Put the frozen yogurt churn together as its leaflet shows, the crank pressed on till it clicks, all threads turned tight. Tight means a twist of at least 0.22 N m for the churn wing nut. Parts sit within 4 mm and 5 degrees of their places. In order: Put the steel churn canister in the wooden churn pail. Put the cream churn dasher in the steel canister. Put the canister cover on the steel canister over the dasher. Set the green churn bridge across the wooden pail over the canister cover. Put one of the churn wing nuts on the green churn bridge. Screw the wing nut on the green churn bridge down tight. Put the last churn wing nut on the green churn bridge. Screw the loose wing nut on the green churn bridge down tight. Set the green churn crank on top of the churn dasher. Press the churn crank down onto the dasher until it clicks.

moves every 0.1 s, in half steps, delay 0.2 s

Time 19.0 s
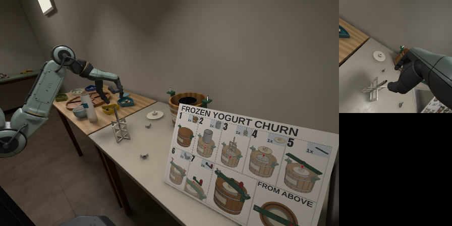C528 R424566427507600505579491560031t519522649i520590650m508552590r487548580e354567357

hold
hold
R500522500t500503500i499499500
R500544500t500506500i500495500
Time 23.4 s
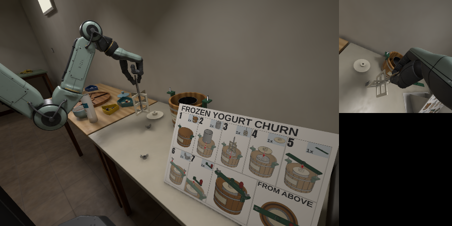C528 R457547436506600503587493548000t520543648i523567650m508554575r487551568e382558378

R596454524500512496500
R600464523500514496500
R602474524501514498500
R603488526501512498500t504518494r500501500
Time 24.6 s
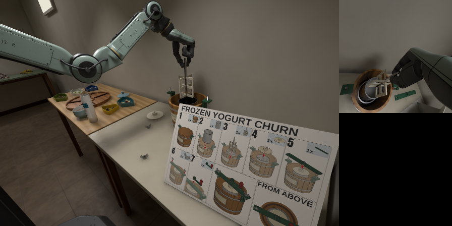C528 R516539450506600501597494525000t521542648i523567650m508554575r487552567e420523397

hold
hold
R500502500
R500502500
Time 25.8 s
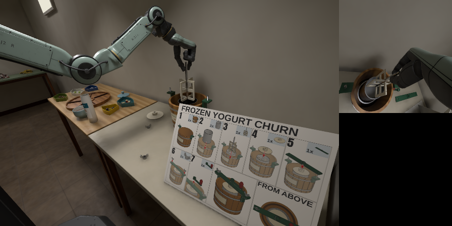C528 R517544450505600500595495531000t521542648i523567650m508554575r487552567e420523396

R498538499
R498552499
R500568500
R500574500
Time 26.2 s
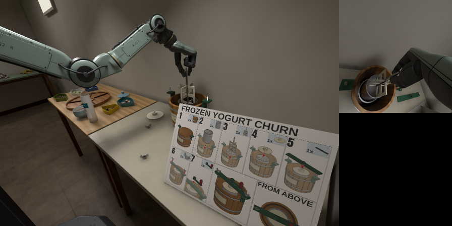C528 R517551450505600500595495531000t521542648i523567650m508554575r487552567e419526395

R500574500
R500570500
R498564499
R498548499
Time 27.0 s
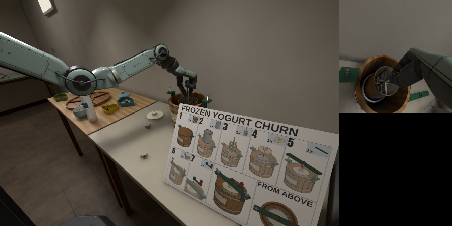C528 R517578450505600500595495531000t521542648i523567650m508554575r487552567e414532392

hold
Rt502514495i501487495
R500498500t501505499i500495499
R500492500t500499500i501500500
R500480500i501501500
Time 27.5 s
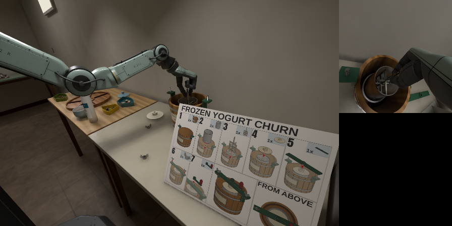C528 R517578450505600500595495531000t521542648i522567650m508554575r487552567e414533392

R500456500t500499500
R497434501i500501500
R481424510501498496500t500498500i499503500
R460430521502498494500t500494500i499508500m500499504r500499503
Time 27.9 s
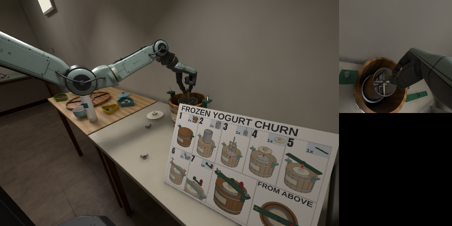C528 R517571450505600500595495531002t521540649i523569650m508554575r487552567e414532392

R436464538504498491500t499491500i498510500m500501506r500499506
R419498551505496487500t499489500i498512500m500499506r500499506
R411514560505496487500t499488500i498512500m500499509r500499507
R414516564504496489500t500488500i499512500r500499506
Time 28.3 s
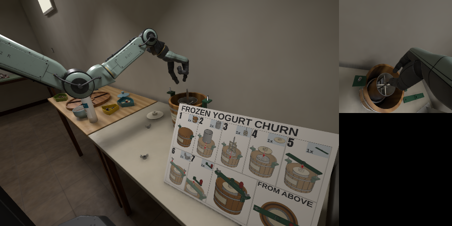C528 R506559457512599503594488532013t520534649i522578650m508554580r487550572e410535394

R419520566503498493500t500488500i499511500m500500506r500498505
R425528563t500488500i499511500
R429544557501502503500t500489500i500511500
R435562546499506508500t500493500
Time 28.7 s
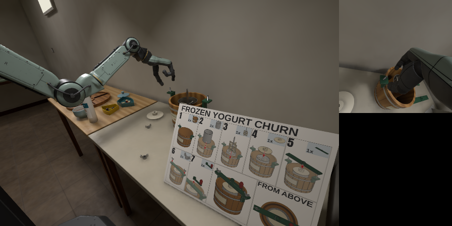C528 R488563471519598506592480534034t520519649i520592650m508552588r487549579e395544396

R442576534496508511500t500497500
R450582526498508512500
R454588521498508512500
R457590518498508512500
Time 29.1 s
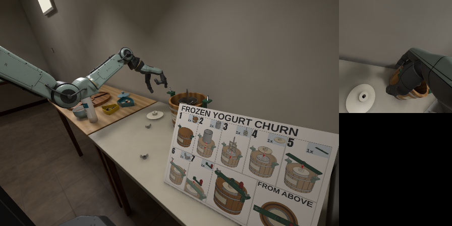C528 R474578480514599504594486530047t520511649i520602650m508552589r487548579e388546399

R465590513498506510500
R471588508498506510500
R481574506
R490552503501502503500
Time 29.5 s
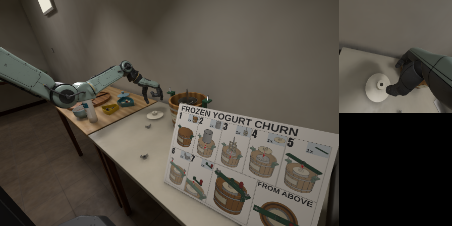C528 R465598484506600501597494524047t519511649i520602650m508552589r487548579e384547401

R496528500499502502500
hold
hold
hold
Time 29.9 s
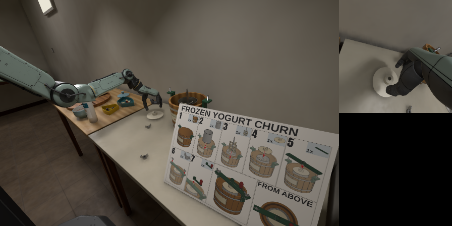C528 R463608484503600500597497522047t519511649i520602650m508552589r487548579e384547402

hold
hold
R500498500
R500496500
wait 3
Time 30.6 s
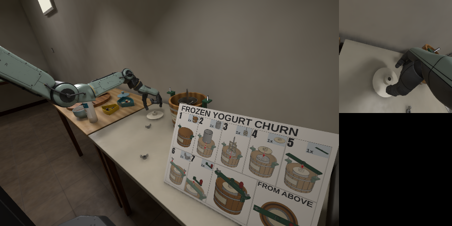C528 R463607484503600500597497522047t519511649i520602650m508552589r487548579e384547402

R501518498t500504500i499498500
R500534496t500508500i499494500
R499540497t500510500i500491500
R499540497t500511500i500489500
R500530500t500510500i500489500
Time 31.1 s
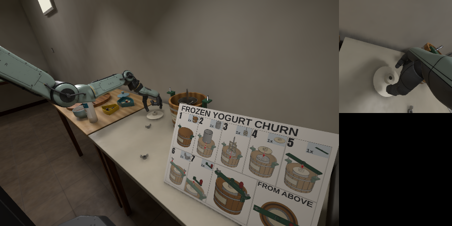C528 R463611484503600500597497522043t520514649i519599650m508552589r487548579e384547402

R500518500t500510500i501489500
R500508500t500510500i501493500
Rt500504500i501493500
Rt500504500i500498500
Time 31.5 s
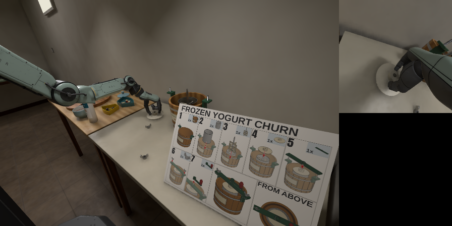C528 R463618484503600500597497522024t519526649i520586650m508552589r487548579e384546403

Rt500504499i500494499
Rt501513497i502485496m500500498r500501498
Rt502522494i503477493m500500496r500500496
Rt502524493i504474492
Rt502525492i504474492m500500496r500500497
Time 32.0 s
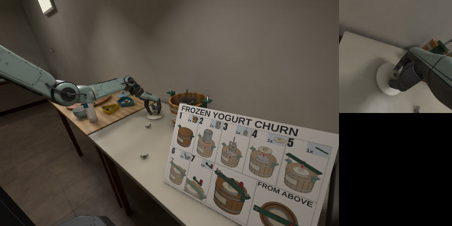C528 R463618484503600500597497522017t519531649i520582650m508552589r487548579e384546403

Rm500500496r500500497
Ri504475492m500500496r500500497
Rt503523493i504476492m500500496r500500497
Rm500500496r500501497
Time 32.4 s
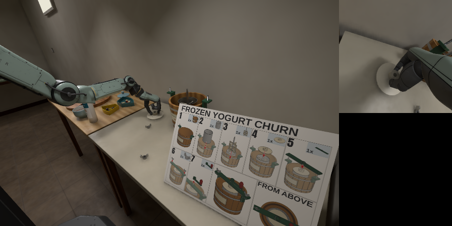C528 R463618484503600500597497522015t519533648i520580650m508553583r487549574e384546403

hold
Rt503522494i504477493m500501497r500501497
hold
hold
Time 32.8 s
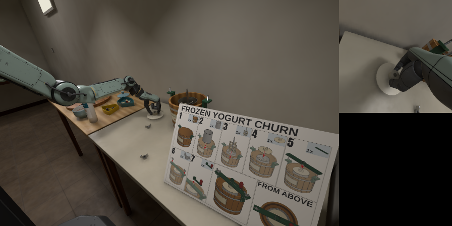C528 R463618484503600500597497522015t519533648i520580650m508553578r487549571e384546403

R499490497t502521494i503478493m500501499r500502499
R499470497
R498440493501502496500i503479494r499502499
R497416484502506494500t503520495
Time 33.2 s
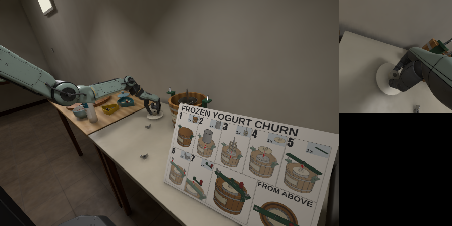C528 R463617483503600500597497522015t519532648i521580650m508554576r487550568e384546403

R496404471503508493500
R498402461502510490500
R503406452500512489500t503519495i502481495
R509406448501514487500i502482495
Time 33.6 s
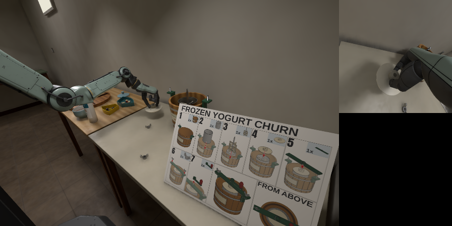C528 R462600480507600502598493518016t519532649i521580650m508554576r486552568e381550398

R522408446501514487500t503518495
R535410447499516491500t503517496i502483496
R553418450498516495500t503516496i502484496
R570428456499516497500i502485496
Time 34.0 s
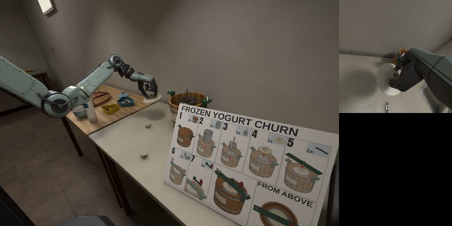C528 R466577467517598502598482507016t519532649i520580650m508554576r486552568e379553393

R587440462499516502500t503514497i502486496
R596452468500516506500t503513497i502487497
R601464470501516509500t503512497i502488497
R604472473501516509500t502513497
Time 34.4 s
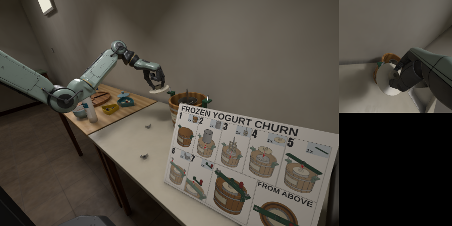C528 R480564459518598500598482497016t519532649i520580650m508554576r486552568e388548396

R601484476500514511500
R597492481502512511500t502515496i502486496
R583502484503512510500t502516496i502485496
R562514489503512508500
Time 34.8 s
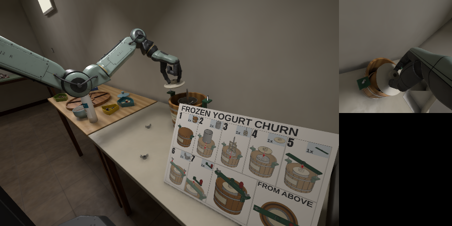C528 R502558453510600499598490485017t520531649i520580650m508554576r486552568e405534401

R536516495503508503500t502518495i502483495
hold
hold
R497500501t503518495
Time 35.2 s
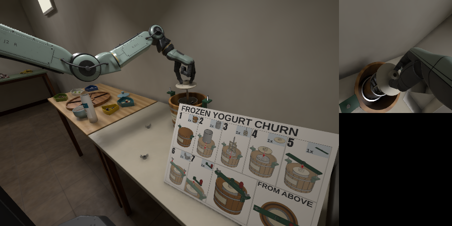C528 R516560450503600500597497477016t519532649i520580650m508554576r486552568e416522402

hold
Rt503519495i503482495
Rt503520495
hold
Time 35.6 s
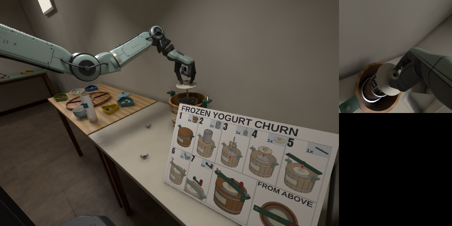C528 R516560450504600500597497477016t519532648i520580650m508554576r486552568e416522402

R498500499
hold
Rt503518495
hold
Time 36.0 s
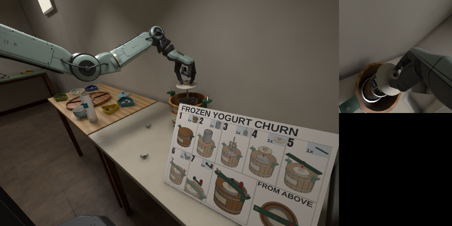C528 R516560450504600500597497477016t519532648i521580650m508554576r486552568e416522402

R500504500
R500518500
R503530499499500502500
R503532499
R502532501
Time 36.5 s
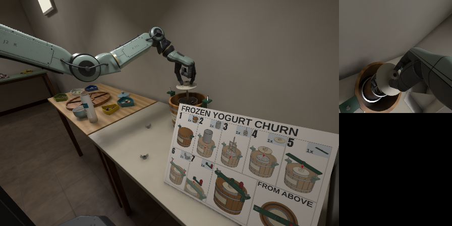C528 R516562450503600500597497477016t519532648i521579650m508554576r486552568e416523402

R500540500
R498546499
R498554499
R500552500
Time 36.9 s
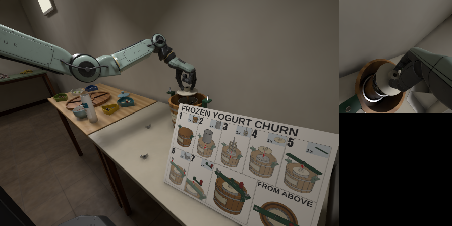C528 R516570450502600500597498477016t519532648i521579650m508554576r486552568e416523402

R500538500
R500522500
hold
hold
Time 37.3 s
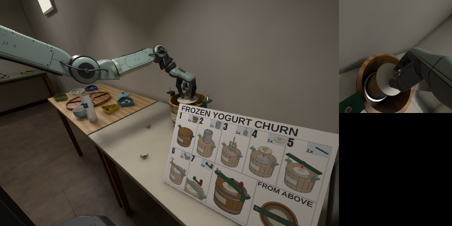C528 R516581450502600500597498477016t519532648i521579650m508554576r486552568e415524401

hold
hold
Rt503517496i502486496
Rt502503501i500502501m500499502r501499501
Rt501483503i499520502m500501504r501498504
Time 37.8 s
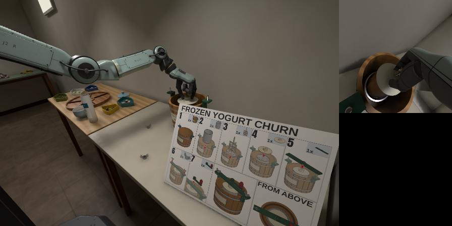C528 R516582450503600500597497477016t519532648i521580650m508554576r486552568e415524401

Rt499465501i499539500m499499510r501497508
Rt498460498i499536498m499498510r500497508
Rt499471497i500521497m500498509r500498508
Rt500486497i500510497r500500505
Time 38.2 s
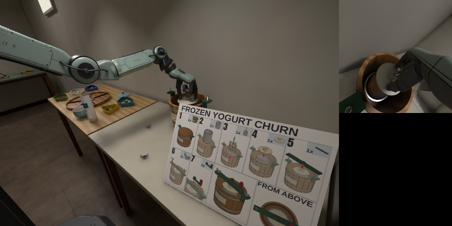C528 R516582450503600500597498477053t520509651i519609652m508554583r487549573e415524401

R500500500t501494498
hold
hold
Rt500499500m499501501
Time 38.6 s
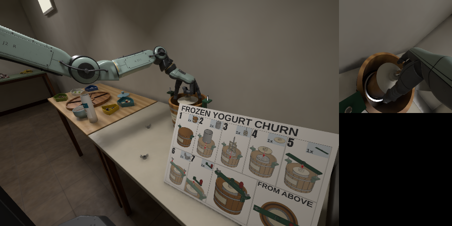C528 R516582450503600500597497477081t519488648i519624648m508552589r487549580e415524401

hold
hold
hold
Rm501500499
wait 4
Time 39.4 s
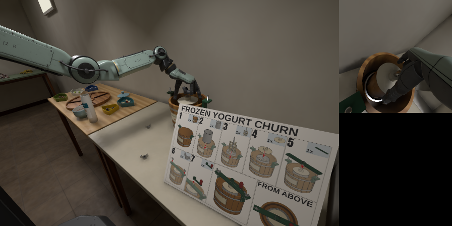C528 R516582450503600500597497477083t519487647i519625648m508553589r487549580e415524401

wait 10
R500484500t500507502i500492502
R500466500t500510502i500489502
R500438500t500513501i500487501
R497418497t500512500i500489500
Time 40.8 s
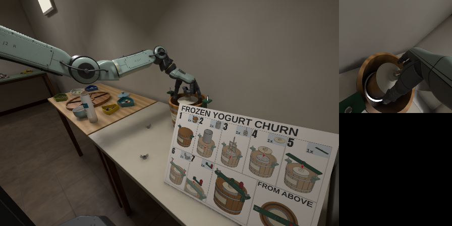C528 R516581450503600500597497477081t519488648i519623649m508553589r487549580e415524401

R487416482500504500500t500509500i500490500
R476432463500506500500t500509500i500490497
R460470442499508502500t500508498i500489491
R449506425499510504500t500510492i501490486
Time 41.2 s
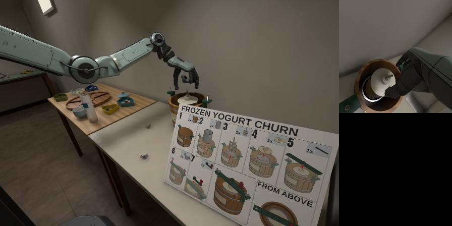C528 R515565449503600500597497476058t519503649i519607650m508553589r487549580e415525401

R443524419499512502500t501510487i503491484
R439528417499512502500t502510483i502497492
R438528415499512504500t501505490i501497495
R438522415499512504500t500503495i499500500
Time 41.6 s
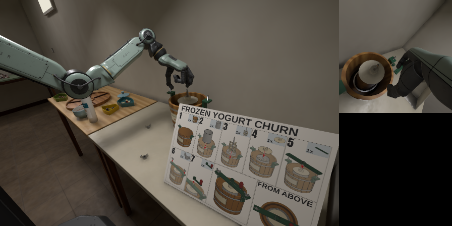C528 R505563434503600501595497469037t520516642i521592636m508553589r487549580e407538393

R436518416499512504500t499503500i500496498m500499499r500500499
R436514414499512504500t500500499i500500499m500499500r500499500
R439512413499512504500t500500501i500499499
R441510413499512504500t501500497i500501500
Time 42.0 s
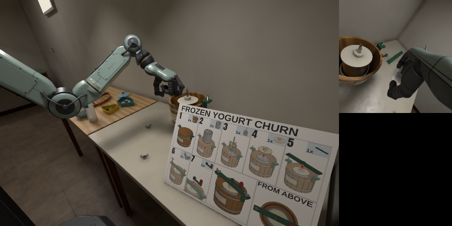C528 R491568415502600501592498461030t521522632i522590632m508553589r487549580e396551382

R443512412499514504500
R446514416499514502500r500501500
R458518431497512501500
R472520451497510501500
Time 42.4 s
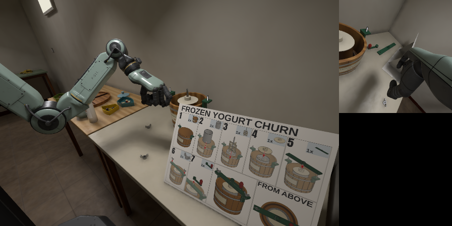C528 R478570396501600501588500452028t521523630i522589631m508552589r487548580e385558371

R484514475
R495506492
R501502498499500502500
hold
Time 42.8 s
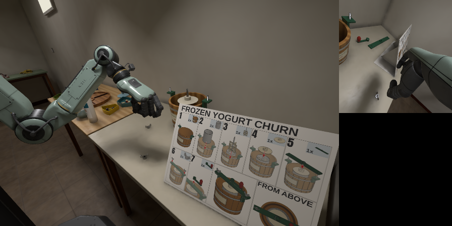C528 R471573385501600501584499446028t522523629i522589631m508552589r487549580e377562366

hold
R500492500e502492501
R499478502e500478500
R499462502e502464501
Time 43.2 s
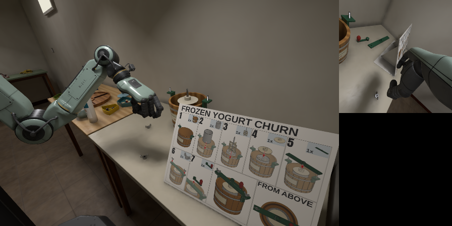C528 R471573385500600500584500447028t522523629i522589631m508552589r487549580e377562366

R500452500e504458501
R500450500e506458502
R500458500e502460501
R500460500e500460500
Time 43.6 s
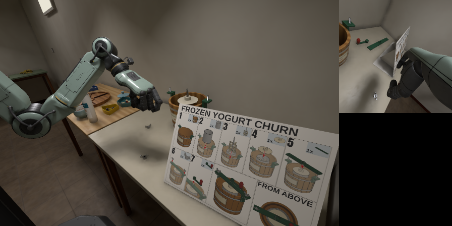C528 R471565385500600500585500447028t522523629i522589631m508552589r487549580e378555366

R500460500e500460500
R500462500e500460500
R500468500e496462499
R500482500e493470497
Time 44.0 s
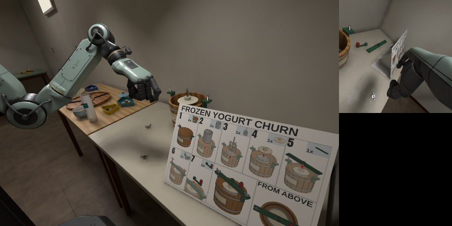C528 R471556385500600500584500447028t522523629i522589631m508552589r487549580e378546366

hold
hold
hold
hold
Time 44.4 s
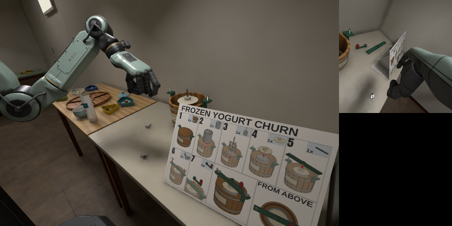C528 R471551385500600500584500446028t522523629i522589631m508552589r487549580e377540366

hold
B501500498
B503500491
B506500481
